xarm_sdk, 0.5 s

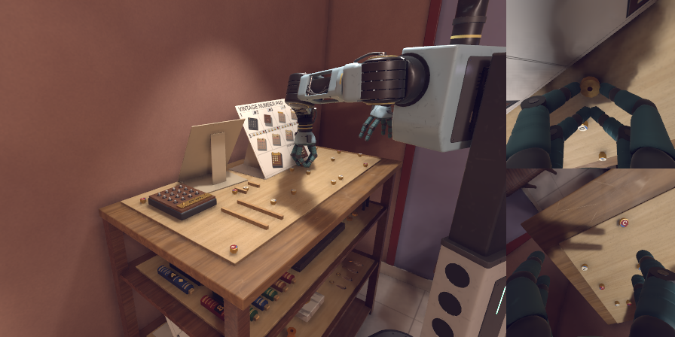R 487 -229 134, 15 0 -99, 0 100 0, 112, tips 19 -66 131, 19 66 131, -19 66 131, -19 -66 131. L 545 93 32, -13 3 -99, -18 -98 -1, 20, tips 18 17 130, 19 -19 131, -19 -6 130, -19 6 130. Base. Camera -429 790 418, 86 -40 -33, -43 -90 0
right.set_servo_cartesian([486.9, -229.1, 134.1, 180.0, 8.6, 179.8])
right.set_gripper_position(850)
right.move_thumb(18.6, -65.9, 131.2)
right.move_index(18.6, 65.7, 131.2)
right.move_middle(-18.6, 65.7, 131.2)
right.move_ring(-18.6, -65.7, 131.2)
left.set_servo_cartesian([544.7, 92.6, 32.2, -179.5, 8.0, -10.5])
left.set_gripper_position(155)
left.move_thumb(18.3, 17.2, 130.4)
left.move_index(18.6, -19.4, 130.5)
left.move_middle(-18.6, -5.7, 129.8)
left.move_ring(-18.6, 5.8, 130.0)
base.move(0.0, 0.0, 0.0)

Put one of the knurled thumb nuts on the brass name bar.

right.set_servo_cartesian([486.6, -228.3, 134.4, 180.0, 8.6, 179.8])
left.set_servo_cartesian([484.1, 182.1, 59.1, -175.2, 2.1, 39.0])
left.set_gripper_position(43)
left.move_thumb(18.3, 9.1, 128.0)
left.move_index(18.6, -5.3, 126.0)
left.move_middle(-18.6, 5.0, 124.3)
left.move_ring(-18.6, -5.0, 124.6)
base.move(-0.1, -0.2, 0.0)
